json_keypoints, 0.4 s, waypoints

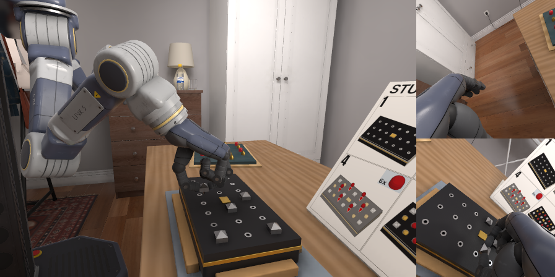R 301 -619 71, 0 -1 -100, 95 -30 0, 5, tips 17 32 107, 18 59 108, 7 45 63, -10 43 56, -22 42 51. L 402 175 194, 0 -1 -100, -100 0 0, 96, tips 15 12 123, 21 -106 124, 4 -106 125, -13 -107 122, -28 -104 102. Base. Camera 108 -942 248, 51 83 -21, 85 -52 0
{"right": {"points": [300.6, -617.9, 191.5, 288.7, -615.0, 71.4, 312.4, -622.5, 71.5], "thumb": [17.3, 32.3, 106.7], "index": [18.2, 59.3, 107.8], "middle": [6.7, 45.1, 62.5], "ring": [-10.0, 42.6, 56.1], "little": [-21.9, 41.9, 50.9]}, "left": {"points": [401.2, 176.1, 314.1, 343.7, 174.8, 193.8, 459.7, 174.4, 194.3], "thumb": [15.1, 12.0, 123.1], "index": [21.1, -105.7, 124.2], "middle": [4.0, -106.2, 125.3], "ring": [-12.5, -106.9, 121.5], "little": [-28.1, -104.4, 102.2]}, "base": [0.0, 0.0, 0.000]}

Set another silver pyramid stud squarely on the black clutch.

{"right": {"points": [300.6, -617.8, 188.9, 291.3, -615.3, 68.8, 310.4, -621.2, 68.9], "thumb": [18.3, 38.1, 103.0], "index": [19.5, 51.5, 104.0], "middle": [6.7, 44.7, 62.7], "ring": [-10.5, 42.1, 56.6], "little": [-21.4, 41.5, 51.2]}, "left": {"points": [401.0, 176.2, 314.1, 343.6, 174.8, 193.9, 459.6, 174.4, 194.4]}, "base": [0.1, -0.2, 0.000]}
